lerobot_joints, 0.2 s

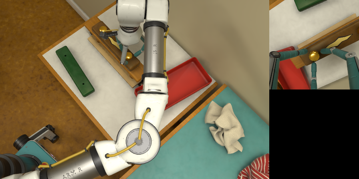R joints 100 32 -87 69 -89 96 -164, 653 -135 138, -1 0 -100, 93 38 0, 42, tips 0 -27 199, 24 14 199, -24 13 199. Torso joints 279. Camera 314 -411 1018, 27 18 -94, 64 -76 3
{"j1.pos": 99.7, "j2.pos": 31.6, "j3.pos": -86.9, "j4.pos": 69.4, "j5.pos": -88.6, "j6.pos": 96.3, "j7.pos": -164.2, "grip.pos": 24, "thumb_x.pos": 0.0, "thumb_y.pos": -27.4, "thumb_z.pos": 199.0, "index_x.pos": 23.6, "index_y.pos": 13.7, "index_z.pos": 198.9, "middle_x.pos": -23.8, "middle_y.pos": 13.2, "middle_z.pos": 199.1, "t1.pos": 279.0}

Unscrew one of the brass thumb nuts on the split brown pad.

{"j1.pos": 99.6, "j2.pos": 31.6, "j3.pos": -86.8, "j4.pos": 69.4, "j5.pos": -88.6, "j6.pos": 96.2, "j7.pos": -146.9, "grip.pos": 24, "thumb_x.pos": 0.0, "thumb_y.pos": -27.0, "thumb_z.pos": 198.9, "index_x.pos": 23.7, "index_y.pos": 13.9, "index_z.pos": 198.9, "middle_x.pos": -24.0, "middle_y.pos": 13.4, "middle_z.pos": 199.1, "t1.pos": 279.0}
